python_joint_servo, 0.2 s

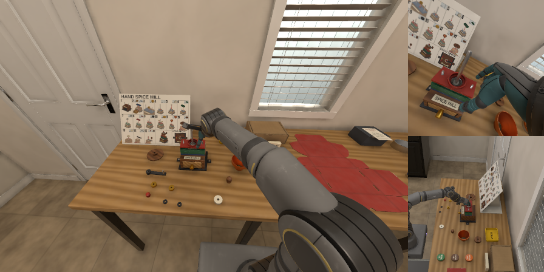R joints -21 -1 6 100 -13 42 48, 481 210 181, 5 30 -95, 99 -15 1, 47, tips 13 -1 105, 12 80 105, 6 37 62. Torso joints 447. Base. Camera 25 165 571, 78 5 -63, 6 -100 0
arm.servo_j([-0.368, -0.015, 0.104, 1.743, -0.232, 0.726, 0.845])
arm.gripper.move(0.047)
arm.move_thumb(0.013, -0.001, 0.105)
arm.move_index(0.012, 0.080, 0.105)
arm.move_middle(0.006, 0.037, 0.062)
torso.move(0.447)
base.move(0.000, 0.000, 0.000)

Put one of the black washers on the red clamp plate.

arm.gripper.move(0.059)
arm.move_thumb(0.013, -0.010, 0.104)
arm.move_index(0.012, 0.089, 0.104)
